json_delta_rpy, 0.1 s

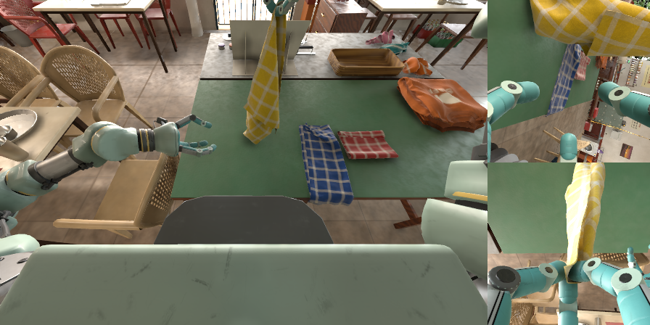R 590 -75 1260, 14 20 -97, -82 58 0, 0, tips 0 -9 143, 6 3 143, -7 4 143. L 427 115 995, 38 -83 -41, 66 -6 75, 63, tips 0 40 147, 34 -20 147, -34 -20 147. Base. Head 0 58. Camera 94 1 1390, 53 0 -85, 0 -100 0

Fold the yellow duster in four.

{"right": {"grip": 0.19}, "left": {"grip": 0.45}}
